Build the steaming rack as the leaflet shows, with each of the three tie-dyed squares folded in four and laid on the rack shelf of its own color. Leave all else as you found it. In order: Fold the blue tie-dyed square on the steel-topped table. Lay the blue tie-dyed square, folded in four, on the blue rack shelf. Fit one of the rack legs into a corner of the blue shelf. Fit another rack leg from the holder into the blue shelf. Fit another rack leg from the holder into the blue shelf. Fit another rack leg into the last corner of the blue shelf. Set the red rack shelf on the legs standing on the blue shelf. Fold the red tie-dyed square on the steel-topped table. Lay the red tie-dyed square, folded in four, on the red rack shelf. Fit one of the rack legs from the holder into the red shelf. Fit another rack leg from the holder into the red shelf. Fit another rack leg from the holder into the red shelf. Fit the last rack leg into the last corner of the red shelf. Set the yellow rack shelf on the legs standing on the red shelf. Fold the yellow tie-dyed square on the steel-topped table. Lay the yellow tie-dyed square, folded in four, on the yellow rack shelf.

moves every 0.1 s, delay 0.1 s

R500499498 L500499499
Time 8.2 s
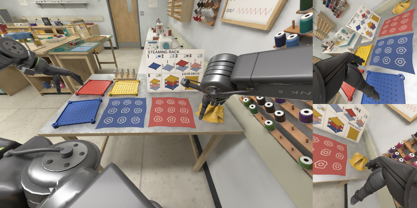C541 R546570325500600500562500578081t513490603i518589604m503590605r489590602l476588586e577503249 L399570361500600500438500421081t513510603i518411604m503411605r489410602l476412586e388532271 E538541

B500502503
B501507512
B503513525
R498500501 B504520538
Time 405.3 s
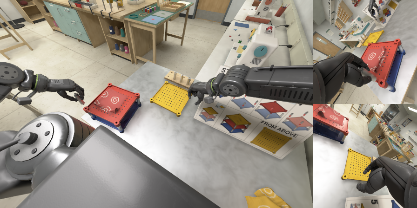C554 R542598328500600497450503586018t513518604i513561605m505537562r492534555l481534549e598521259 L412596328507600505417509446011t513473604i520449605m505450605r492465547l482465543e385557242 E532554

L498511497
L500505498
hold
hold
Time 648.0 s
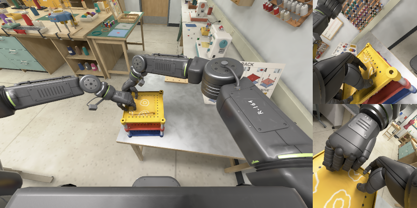C552 R468607347513599489401513501018t513518604i513560605m506536562r492534556l483533550e546549313 L468607328514599505401514500018t513482604i513440605m505464562r492466555l482467550e385551280 E500552

R501473499501501500500e501484499 L498473497500499501500
R505474499501503501500e506484500 L496474497500497501500
R512477498501505501500 L493478496499495502500
R520480498501506502500 L488480495499494502500
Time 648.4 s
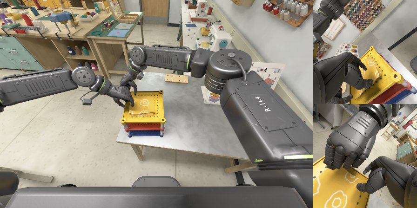C552 R468600347513599490401513503018t513518604i513560605m506536562r492534556l483533550e547545313 L467600327513599505401513498018t513482604i513440605m505464562r492466555l482467550e384547279 E500552

R527482497502506502500 L484482494499493503500
R526486497501505502500 L484486494499494503500
R518491497
R508496498500501501500 L496496498
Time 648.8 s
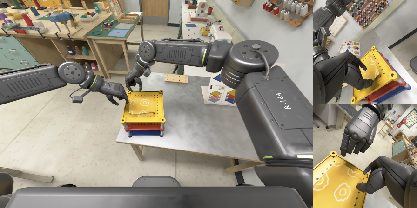C552 R476594347510599491401511510018t513518604i513560605m506536562r492534556l483533550e557539312 L461594326510599505401510490018t513482604i513440605m505464562r492466555l482467550e381545274 E500552

hold
R501500499
hold
R502499498
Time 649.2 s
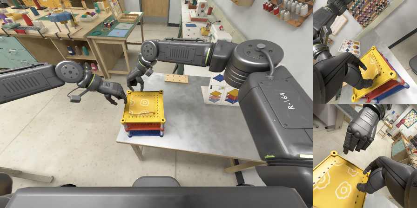C552 R477594347509599491401510511018t513518604i513560605m506536562r492534556l483533550e559539312 L460594326510599505401510490018t513482604i513440605m505464562r492466555l482467550e380545273 E500552

hold
hold
R505499498500501500500t500494500i500506500 L499499498t500506500i500494500
R510498498500502500500t500488500i500511500 L496498498500499500500t500512500i500489500
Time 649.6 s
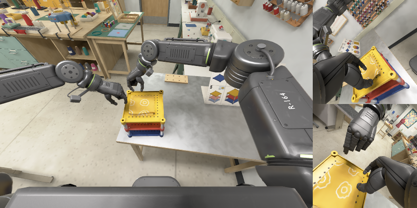C552 R477594346509599491401510511018t513518604i513561605m506536562r492534556l483533550e559539312 L460594326509599505401510490018t513482604i513439605m505464562r492466555l482467550e380545273 E500552

R518496497501504500500t500484500i500516500 L492496497500498501500t500516500i500484500
R525494495502505501500t500482500i500517500e525490495 L489494496499497501500t500518500i500483500
R531493494502507501500t500482499i500515499 L486493496499496501500t500518499i500483499
R534492494501508501500t500486498i500512498 L485492496499496501500t500514498i500488498
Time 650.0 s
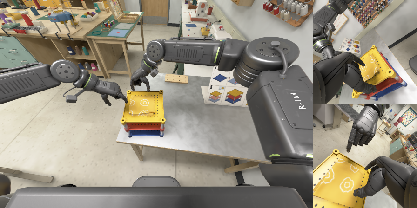C552 R483592346508599492402509515046t513500605i513580606m506536562r492534556l483533550e565537311 L457593325509600505401509487046t513500605i513420606m505464562r492466555l482467550e379545270 E500552

R536492494501508501500t500493499 L484492496499495502500
R536492494501508501500 L483492496499495502500t500503499
R536492494502508501500t500499500e534492486 L483493496499495502500t500501500
R536492494502508501500e531490485 L483493496499496502500
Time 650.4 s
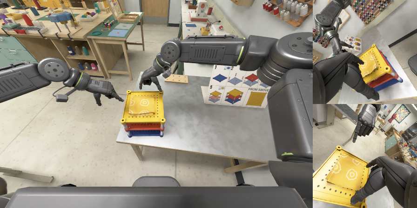C552 R494590344506600493404508525060t512490603i513588604m506536562r492534556l483533550e577534307 L451590324507600504402508482059t513511603i513415605m505464562r492466555l482467550e377545266 E500552

R536493494502508501500 L483493496499496502500
R536493494501508501500 L483492496499496502500
R536492494501508501500 L483492496499495502500
R536492494501508501500 L483492496499495502500
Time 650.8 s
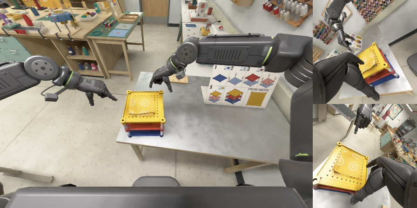C552 R506588343504600495406505534061t512489603i513589604m506536562r492534556l483533550e589531302 L445588323505600503403506477059t513511603i513415605m505464562r492466555l482467550e375545261 E500552

R536492494501508501500e528496479 L483493496499495502500
R536493494502508501500 L483492496499496501500
R535493493502508501500 L483492496499496501500
R535492493502508501500 L483492496499496502500
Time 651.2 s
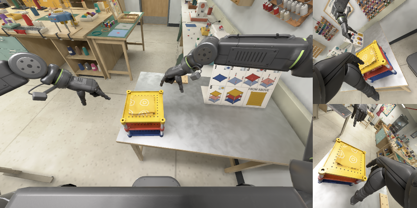C552 R518585341502600497410503544061t512489603i513589604m506536562r492534556l483533550e599529294 L439585322503600502404504471059t513511603i513415605m505464562r492466555l482467550e373546256 E500552

R536492494501508500500 L482493496499495502500
R535493494501508500500 L483493496499495502500
R533493495501507500500 L484493496499496502500
R530494495501506501500e519503478 L485493496499497501500
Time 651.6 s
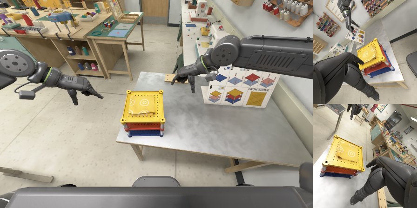C552 R530583339501600499415501552061t512489603i513589604m506536562r492534556l483533550e608530286 L432583321502600501406502466059t513511603i513415605m505464562r492466555l482467550e372546252 E500552

R524495496501505501500e514500482 L488495497499497501500
R517496497501504500500e509500488 L492496498
L496498498
R504499498
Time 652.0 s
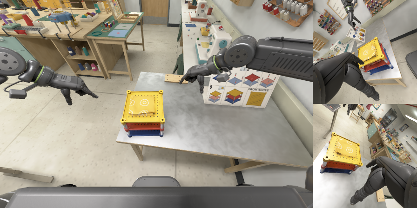C552 R538581338500600500418500557061t512489603i513589604m506536562r492534556l483533550e614531279 L428582321501600500407501463059t513511603i513415605m505464562r492466555l482467550e371547250 E500552

hold
hold
hold
hold
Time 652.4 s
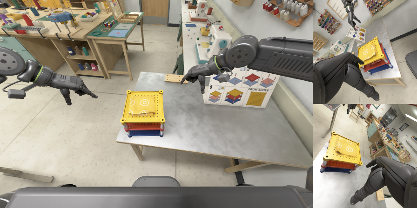C552 R538581338500600500418500557061t512489603i513589604m506536562r492534556l483533550e615531278 L428582321500600500407500463059t513511603i513415605m505464562r492466555l482467550e372547249 E500552

hold
hold
hold
hold
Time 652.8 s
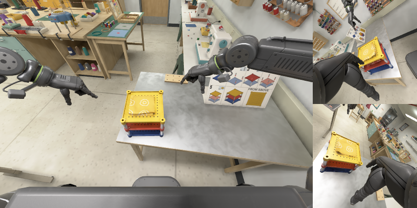C552 R538581338500600500418500557061t512489603i513589604m506536562r492534556l483533550e614531278 L428581321500600500407500463059t513511603i513415605m505464562r492466555l482467550e371547249 E500552

hold
hold
hold
hold
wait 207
done
